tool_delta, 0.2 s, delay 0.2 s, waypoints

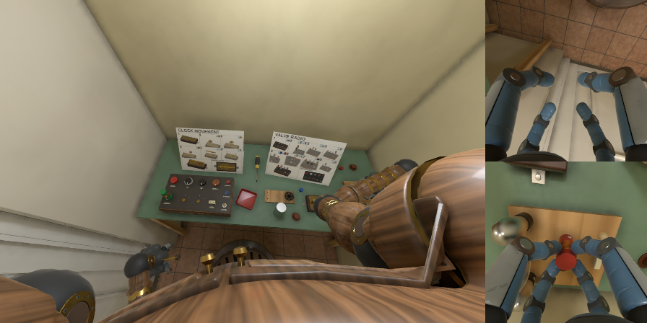R 720 904 367, 0 100 0, 67 0 74, 29, tips 0 -24 179, 24 1 179, 0 24 179, -24 0 180. L -419 956 36, -18 98 12, 78 22 -59, 59, tips 0 40 179, 39 0 179, 0 -39 179, -39 0 179. Base. Camera 991, 0 84 54, 100 0 0

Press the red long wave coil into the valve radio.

R501499479498499500483t500516491i475499486m500477486r526500485 L500500500500500500501t500500500i500500501m500500500r500500500 B500500500
